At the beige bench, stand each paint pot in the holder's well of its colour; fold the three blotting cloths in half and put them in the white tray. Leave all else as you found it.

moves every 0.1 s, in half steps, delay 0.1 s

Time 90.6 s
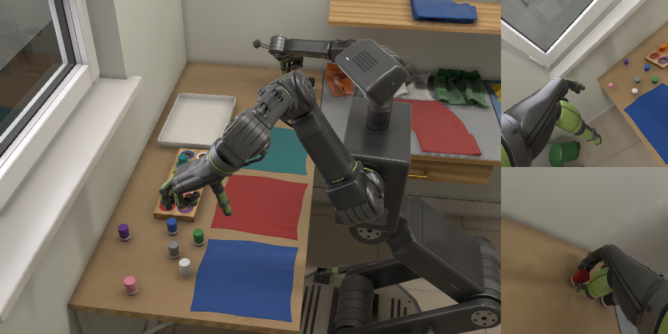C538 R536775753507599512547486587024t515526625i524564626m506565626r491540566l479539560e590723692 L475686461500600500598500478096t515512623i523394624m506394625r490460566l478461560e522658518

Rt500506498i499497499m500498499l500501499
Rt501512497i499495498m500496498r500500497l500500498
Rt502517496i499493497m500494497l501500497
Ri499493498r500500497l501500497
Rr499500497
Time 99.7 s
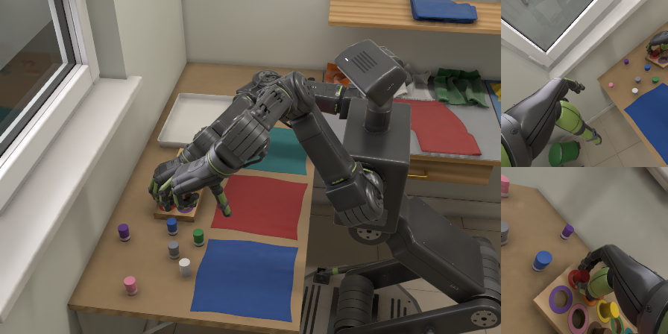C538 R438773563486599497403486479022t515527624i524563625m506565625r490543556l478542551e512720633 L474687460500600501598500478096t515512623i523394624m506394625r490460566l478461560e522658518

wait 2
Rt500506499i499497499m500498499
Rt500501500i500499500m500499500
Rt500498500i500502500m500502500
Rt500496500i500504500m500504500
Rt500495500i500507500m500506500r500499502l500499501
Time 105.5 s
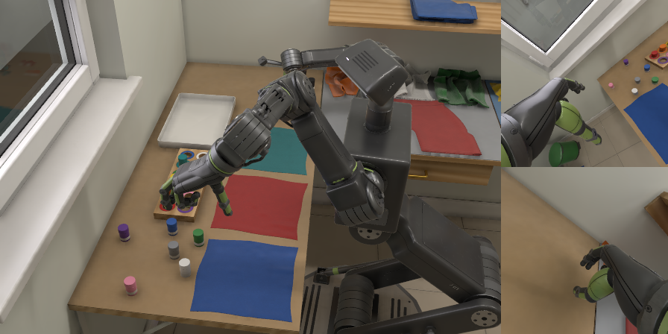C538 R536764709503599514521486597046t515516625i523577625m507577625r490540566l478539559e604725691 L475686461500600500598500478096t515512623i523394624m506394625r490460566l478461560e522658518

R543502559500516500500e532512489
R540502555502512500500e529514490
R538502553502510500500e525514491
R538502553500508500500
R538502553500506500500
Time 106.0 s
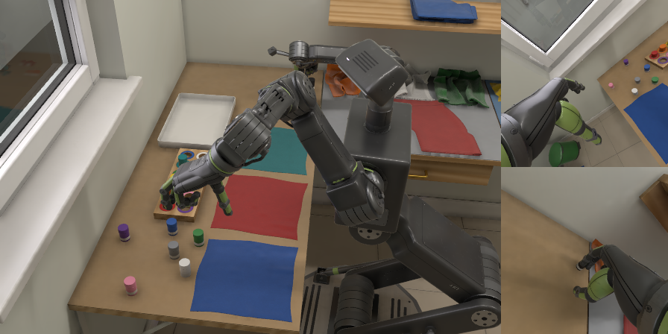C538 R549765726505599513534487593046t515516625i523577625m507577625r490540566l478539559e614728688 L475686461500600500598500478096t515512623i523394624m506394625r490460566l478461560e522658518

R535502550502506500500
R529500543502506500500
R523500534502506500500
R517500521
R509498512500502500500
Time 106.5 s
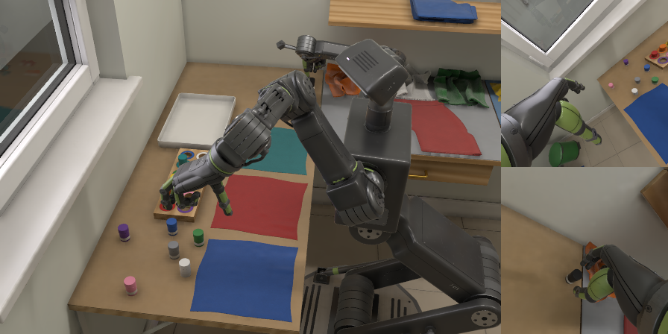C538 R557766737506599513539486591046t515516625i523577625m507577625r490540566l478539559e618729686 L475686461500600500598500478096t515512623i523394624m506394625r490460566l478461560e522658518

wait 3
R500498498
hold
R497498496
R497498495
hold
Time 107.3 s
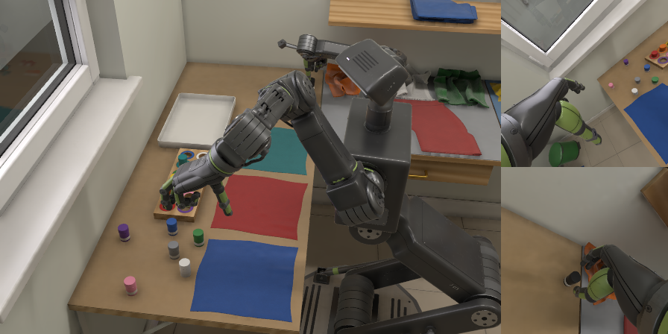C538 R557766737505599513539486591046t515516625i523577625m507577625r490540566l478539559e618729686 L475686461500600500598500478096t515512623i523394624m506394625r490460566l478461560e522658518

hold
hold
R499502504
R500508508
R502518510
R502524510
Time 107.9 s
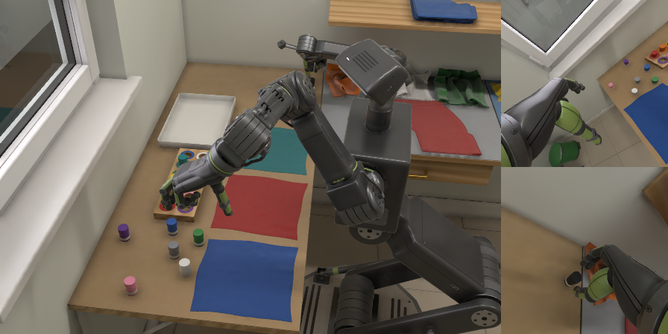C538 R557767738506599513539486591046t515516625i523577625m507577625r490540566l478539559e618729686 L475686461500600500598500478096t515512623i523394624m506394625r490460566l478461560e522658518

R501528506
R498526502e498504500
R498520498e498506500
R498512498
R500504498
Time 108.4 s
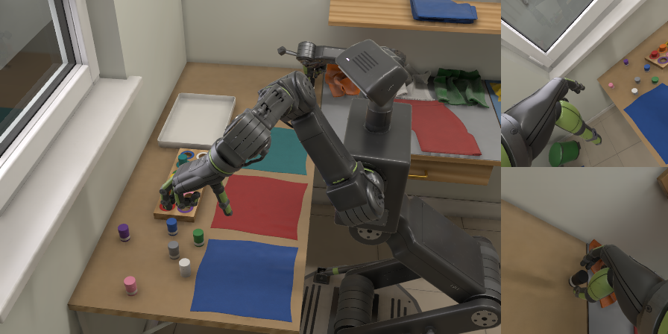C538 R557775740506599513539486591046t515516625i523577625m507577625r490540566l478539559e618730686 L475686461500600500598500478096t515512623i523394624m506394625r490460566l478461560e522659518

hold
hold
hold
Rt500507500i500495500m500495500
hold
Rt500506500i500495500m500495500
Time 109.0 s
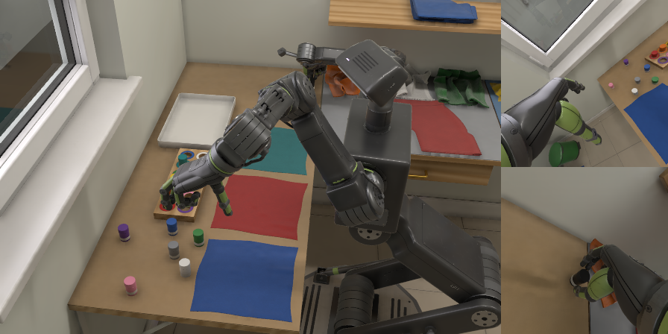C538 R557775739506599513539486591037t515521625i523573625m507574625r490540566l478539559e618730686 L475686461500600500598500478096t515512623i523394624m506394625r490460566l478461560e522659518

Rt500505500i500495500m500495500
Rt500504500i500495500m500495500
Rt500505500i500495500m500495500
Rt500505500i500495500m500495500
Rt500502500i500495500m500495500
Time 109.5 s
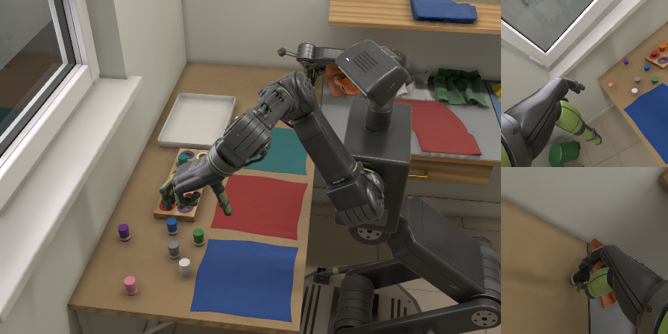C538 R557775739506599513539486591025t515527625i524566626m507567626r490540566l478539559e618730686 L475686461500600500598500478096t515512623i523394624m506394625r490460566l478461560e522659518

Rt500502499i500499499m500499499
Rt501508498i500498499m500497499r500500499
Rt501515496i499496499m500495498r500500497l501500497
Rt501516495i499493498m499493497
Rt501514496r500500497
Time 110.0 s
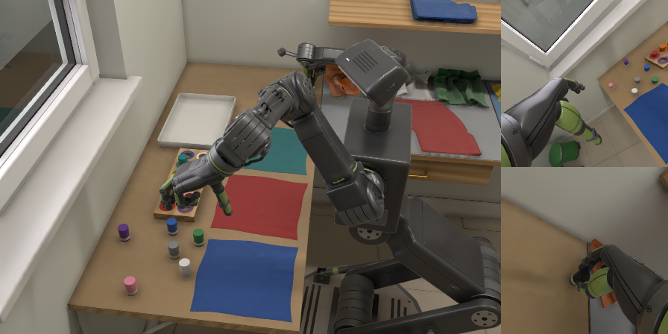C538 R557775739506599513539486591022t515529624i524566625m506566625r490540563l479539557e618730686 L475686461500600500598500478096t515512623i523394624m506394625r490460566l478461560e522659518

Rt501514496i499492498m500492497r500500497l501501498
Rl501501498
Rm500493498r500500497l500500498
Rl500500498
R498494498r500501497l500500498
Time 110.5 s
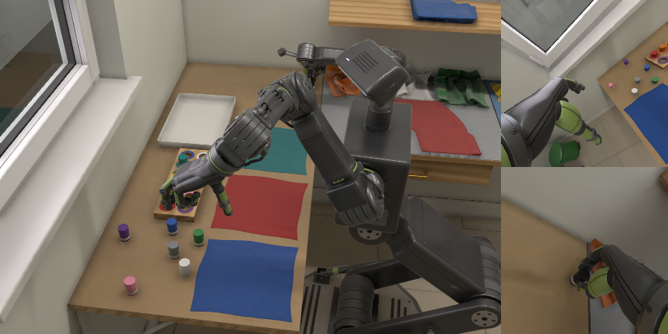C538 R557775739506599513539486591022t515529624i524565625m506566625r490540560l479540554e618730686 L475686461500600500598500478096t515512623i523394624m506394625r490460566l478461560e522659518

R498488498
R494482493502498500500r500501498l500501498
R488474482502496500500
R475470466500492500500
R459468451500486500500r499501499l500501499
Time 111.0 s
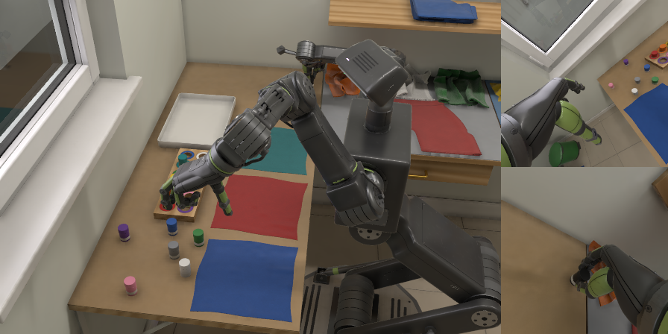C538 R554771736505599513536486592022t515529624i524565625m506566625r490541557l478541551e617729687 L475686461500600500598500478096t515512623i523394624m506394625r490460566l478461560e522659518

R448470437500482500500
R442474426500480500500
R439476423500478500500
R439476423500478500500
R439478421498476500500
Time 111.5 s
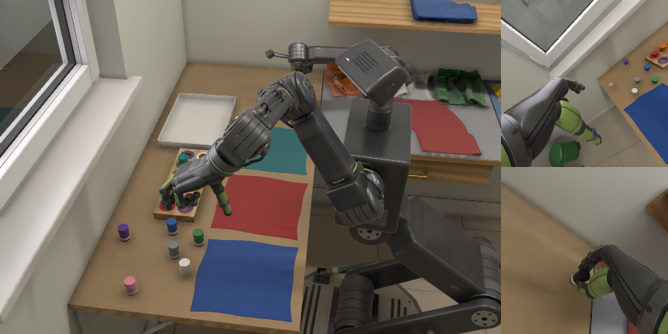C538 R539764718502599515518485597022t515529624i524565625m506566625r490542556l478542551e610727689 L475686461500600500598500478096t515512623i523394624m506394625r490460566l478461560e522659518

R439482421500472500500
R441486420500470500500
R441488420500470500500
R441490420500468500500e448480505
R438492419500466500500e446476505 Le498494502
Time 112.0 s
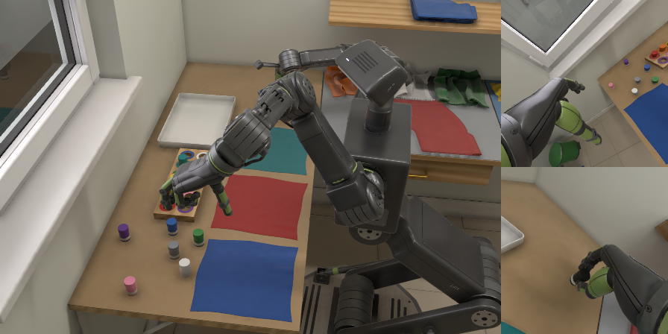C538 R522761696498599515491485598022t515529624i524565625m506566625r490542556l478542551e597723692 L475686461500600500598500478096t515512623i523394624m506394625r490460566l478461560e522658518

R440494418498466500500e447476501
R440494418498466500500
R441492420500466500500
R442492418500466500500
R440492418500466500500
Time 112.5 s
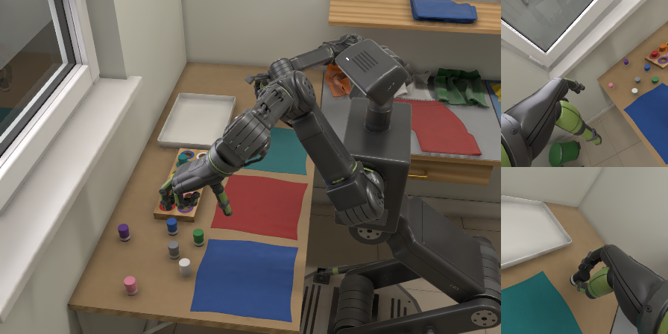C538 R507760677495599514463485592022t515529624i524565625m506566625r490542556l478542551e584718692 L475686461500600500598500478096t515512623i523394624m506394625r490460566l478461560e522658518

R441492420500466500500
R440492418500466500500
R443492420500466500500
R443492420498466500500e440480478
R441492420498466500500e442480475
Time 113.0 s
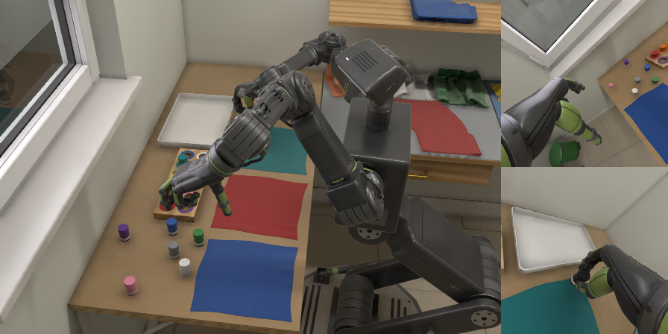C538 R489758654491599511434486574022t515529624i524565625m506566625r490542556l478542551e562712687 L475686460500600500598500478096t515512623i523394624m506394625r490460566l478461560e522658518

R440492418500466502500e441484473
R443492420500466500500
R442492418500466500500
R444494418500466500500
R450496416500468502500
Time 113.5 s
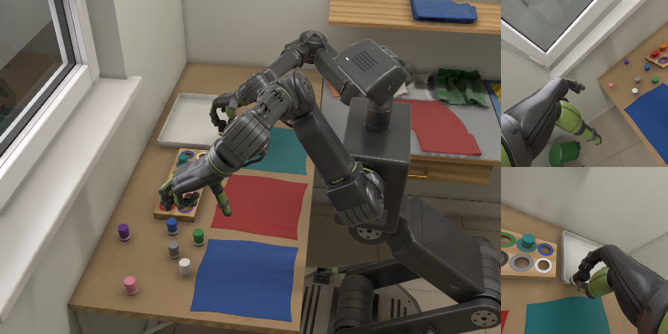C538 R473757632489599508414486549022t515529624i524565625m506566625r490542556l478542551e546709678 L475686460500600500598500478096t515512623i523394624m506394625r490460566l478461560e522658518

R456496415498470502500
R459498410498470500500
R461500410500472500500
R465502411500474502500
R469504421500476502500
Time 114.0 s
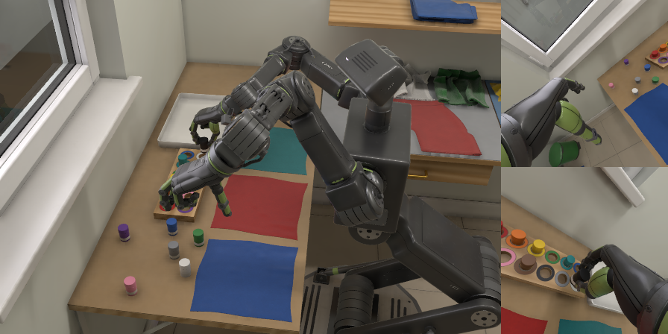C538 R462757611487599505405486527022t515529624i524565625m506566625r490542556l478542551e534709669 L474687460500600500598500478096t515512623i523394624m506394625r490460566l478461560e522658518

R474512436498480500500
R483522457498486500500
R491528475500492502500
R498530490
R502526498
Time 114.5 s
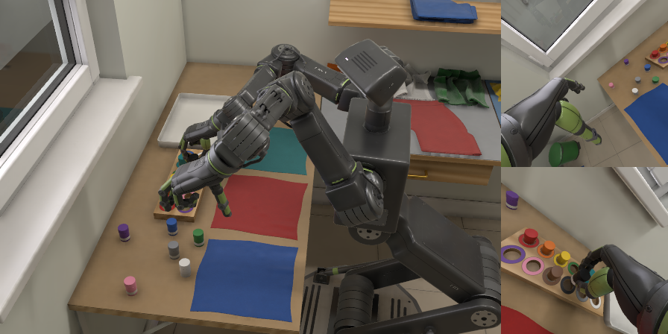C538 R456763597486599503402486514022t515529624i524565625m506566625r490542556l478542551e526713660 L474687460500600501598500478096t515512623i523394624m506394625r490460566l478461560e522658518

R502516502498500500500e500502500
R502508502
hold
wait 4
R503498504
hold
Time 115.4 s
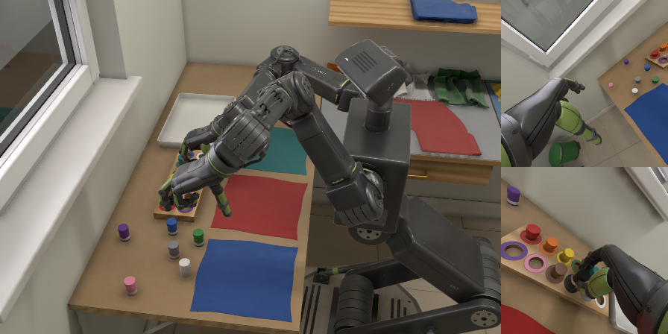C538 R456766597486599502402486514022t515529624i524565625m506566625r490542556l478542551e526713660 L474687460500600501598500478096t515512623i523394624m506394625r490460566l478461560e522658518

hold
hold
R504498501
R504500501
R505502503
R507504503
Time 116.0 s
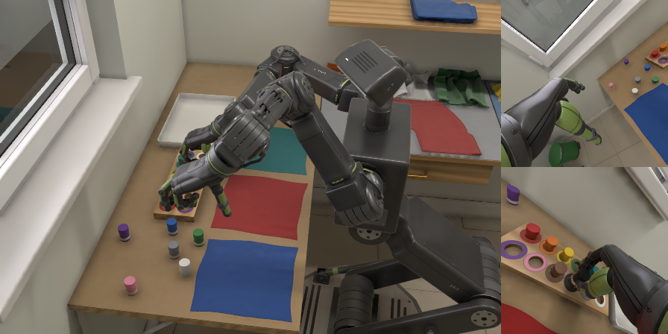C538 R457767598486599502402486514022t515529624i524565625m506566625r490542556l478542551e526713660 L474687460500600501598500478096t515512623i523394624m506394625r490460566l478461560e522658518

R504504501
R502506502
R502508500
R502508500
R502508500
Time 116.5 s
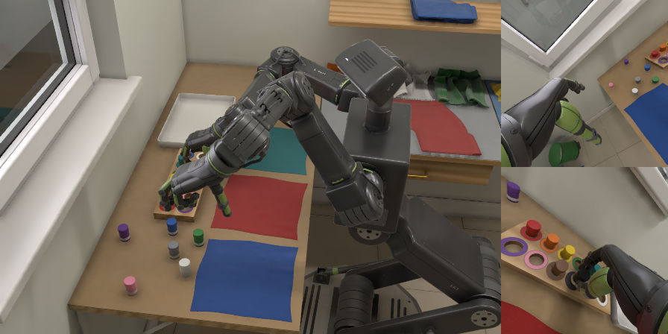C538 R457769598486599502402486514022t515529624i524565625m506566625r490542556l478542551e526714660 L474687460500600501598500478096t515512623i523394624m506394625r490460566l478461560e522658518

R502508502
R502506502
R502506502
R502506500
hold
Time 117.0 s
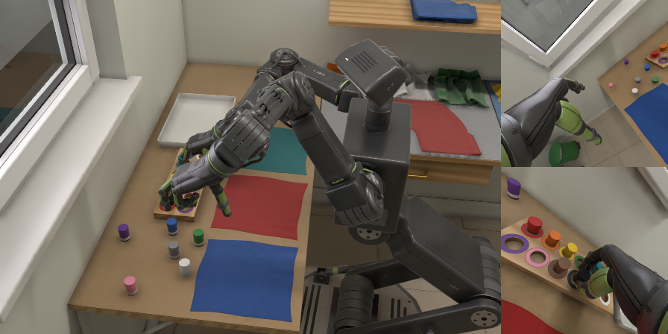C538 R457771598486599502402486514022t515529624i524565625m506566625r490542556l478542551e526716660 L474687460500600501598500478096t515512623i523394624m506394625r490460566l478461560e522658518

R502500502t501513497i499492498m500492497r500501500
R502500502
R502502502
hold
R502500500
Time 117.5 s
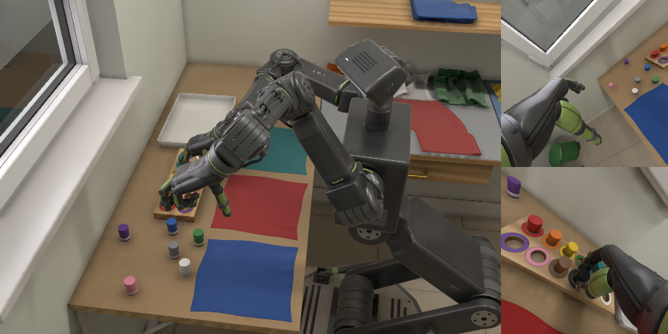C538 R457772598486599502402486514022t515528625i524564625m507565625r490543556l478542551e526716660 L474687460500600501598500478096t515512623i523394624m506394625r490460566l478461560e522658518

hold
hold
hold
Rt500507498i499496499m500496499
Rt499500500i500499500m500499500
Rt500498500i500502500m500502500
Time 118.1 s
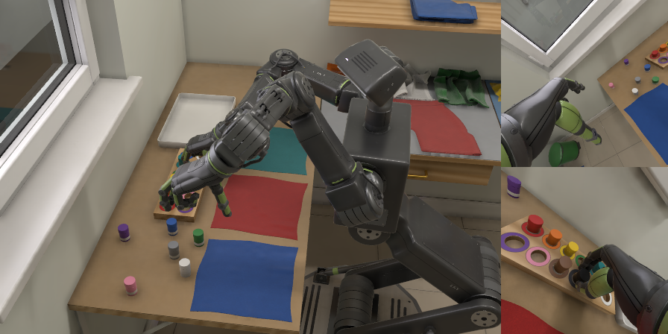C538 R457772598486599502402486514024t515527625i524565625m507566625r490543556l478542551e526716660 L474687460500600501598500478096t515512623i523394624m506394625r490460566l478461560e522658518

Rt500496500i500504500m500504500
Rt501495500i500506500m500506500r500499502l500499501
Ri500505500r500500504l501497503
Rt500499500m500502500r500499504l500499504
Rr500497504l500499503
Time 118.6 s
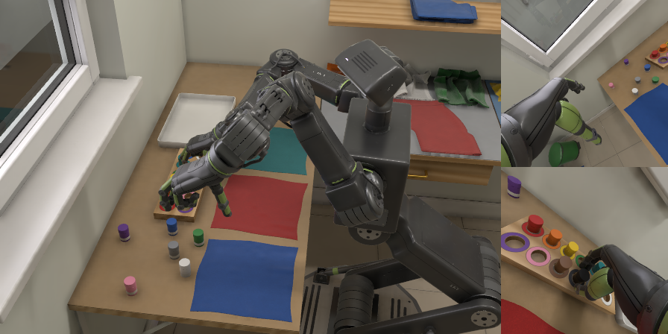C538 R457772598486599502402486514035t515522625i524571625m507572625r490542559l478540553e526716660 L475687460500600501598500478096t515512623i523394624m506394625r490460566l478461560e522658518

Rr500498504l501499505
Rr500498503
Rr500500502l501500504
Rr500500502l500500502
hold
R502494502t500494500i500506500m500505500r500501502
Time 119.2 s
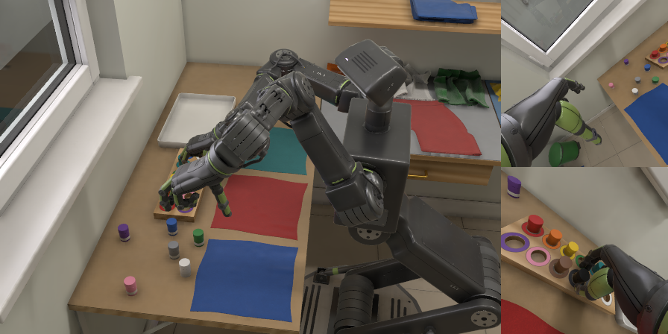C538 R457772598486599502402486514035t515522625i524572625m507572625r490540565l479539559e526716660 L474687460500600501598500478096t515512623i523394624m506394625r490460566l478461560e522658518

R502488502
R502474500
R502460500
R502450491500498500500
R506452478500494498500
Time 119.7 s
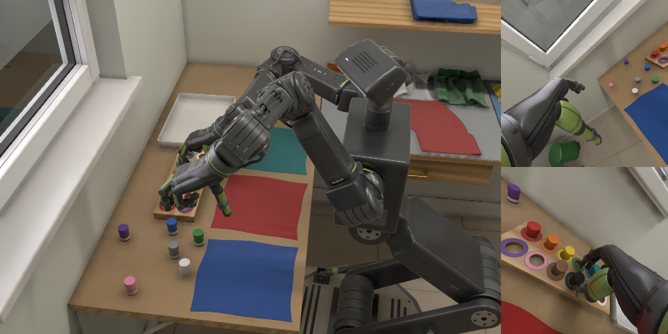C538 R457765597486599502402486514046t515517625i524577625m507577626r490541566l479539560e526712660 L475687460500600501598500478096t515512623i523394624m506394625r490460566l478461560e522658518

R510458459501488496500
R516470438501484494500
R518482421500480492500
R518492410500478490500
R518498408498480492500
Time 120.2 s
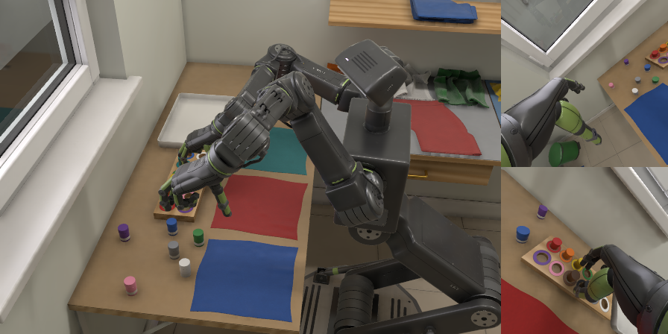C538 R461759580493600501400493498046t515517625i524578625m507577626r490541566l479539560e521708650 L474687460500600501598500478096t515512623i523394624m506394625r490460566l478461560e522658518

R516502411499482494500
R513506416499484496500
R512508418499486496500
R510510420500488498500
R510510422500488498500
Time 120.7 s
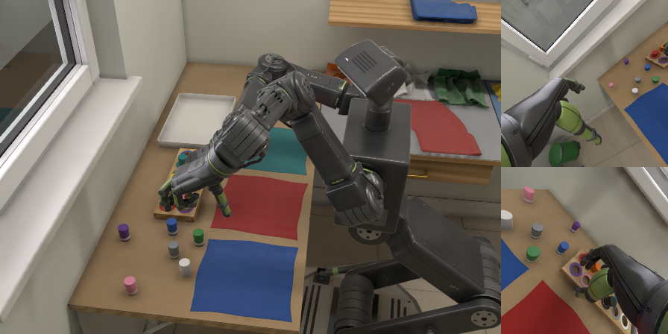C538 R463760558497600500401497485046t515517625i524578625m507577626r490541566l479539560e515708637 L474687460500600501598500478096t515512623i523394624m506394625r490460566l478461560e522658518

R510510422500488498500
R510508420500488498500
R509508427502488498500
R509508435500490498500
R508506449500492500500
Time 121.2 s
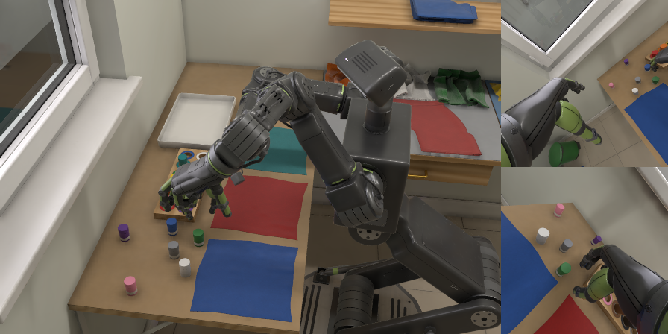C538 R465763538500600501403500474046t515517625i524578625m507577626r490541566l479539560e511710620 L474687460500600501598500478096t515512623i523394624m506394625r490460566l478461560e522658518

R505502466500494500500
R505500483
R503498495
hold
hold
R498502500
